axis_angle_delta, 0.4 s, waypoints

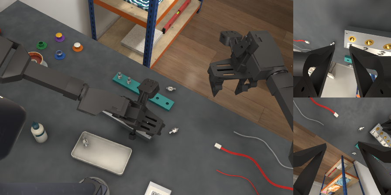R 375 -227 214, -3 4 -100, -58 81 6, 66. L 252 -67 69, 36 -34 -87, 17 94 -29, 30. Camera -163 -172 882, 52 17 -84, 41 -91 8

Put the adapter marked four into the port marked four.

right position: 0.0 0.0 -0.1; rotation: -0.55 0.83 0.10 0.6
left position: 3.9 -4.8 -0.7; rotation: 0.17 -0.58 -0.80 32.3; gripper: 2.9
